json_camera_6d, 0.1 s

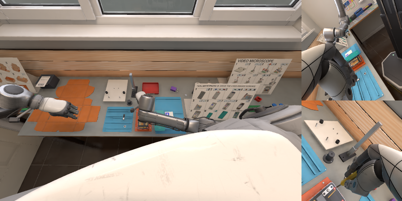R -73 20 802, 1 46 89, -37 -82 43, 4, tips 17 38 134, 26 58 135, 8 59 135, -11 38 70. L -407 88 591, 17 49 85, -99 9 15, 0, tips 23 -48 87, 19 -52 135, 6 -47 80, -11 -44 71. Base. Head -18 60. Camera 829, 0 -50 -87
{"right": {"position": [-0.073, 0.020, 0.802], "rotation": [-0.929, 0.333, -0.159, -0.369, -0.824, 0.431], "gripper": 0.004, "thumb": [0.017, 0.038, 0.134], "index": [0.026, 0.058, 0.135], "middle": [0.008, 0.059, 0.135], "ring": [-0.011, 0.038, 0.070]}, "left": {"position": [-0.407, 0.088, 0.591], "rotation": [-0.001, 0.865, -0.501, -0.985, 0.085, 0.150], "gripper": 0.000, "thumb": [0.023, -0.048, 0.087], "index": [0.019, -0.052, 0.135], "middle": [0.006, -0.047, 0.080], "ring": [-0.011, -0.044, 0.071]}, "base": [0.000, 0.000, 0.000], "head": [-0.315, 1.046]}

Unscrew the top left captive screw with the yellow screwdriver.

{"right": {"position": [-0.073, 0.023, 0.805], "rotation": [-0.929, 0.334, -0.157, -0.369, -0.824, 0.430], "gripper": 0.000, "thumb": [0.020, 0.055, 0.128], "index": [0.024, 0.050, 0.132], "middle": [0.006, 0.048, 0.130], "ring": [-0.011, 0.038, 0.070]}, "left": {"position": [-0.407, 0.088, 0.591], "rotation": [-0.001, 0.865, -0.501, -0.985, 0.085, 0.149], "gripper": 0.000, "thumb": [0.023, -0.048, 0.087], "index": [0.018, -0.052, 0.135], "middle": [0.006, -0.047, 0.080], "ring": [-0.011, -0.044, 0.071]}, "base": [0.000, 0.000, 0.000], "head": [-0.313, 1.046]}
